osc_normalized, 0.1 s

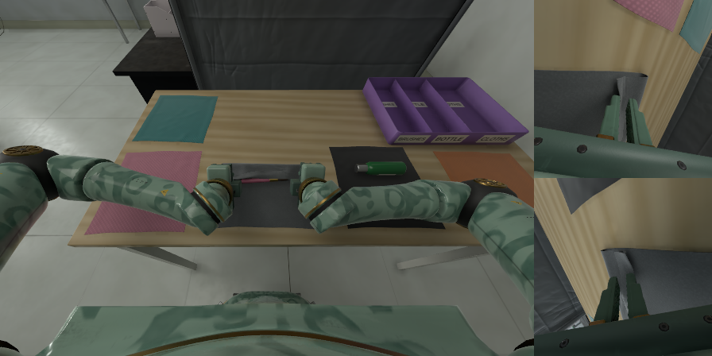R 464 -101 33, 73 0 -69, -69 3 -73, 11. L 463 105 30, 72 0 -69, 69 1 72, 11. Base. Head 0 57. Camera 187 0 463, 54 0 -84, 0 -100 0

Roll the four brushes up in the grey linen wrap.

[0.000, 0.000, 0.000, 0.000, 0.000, 0.000, 0.59, 0.000, 0.000, 0.000, 0.000, 0.000, 0.000, 0.61, 0.000, 0.000, 0.000, 0.000, 0.000]
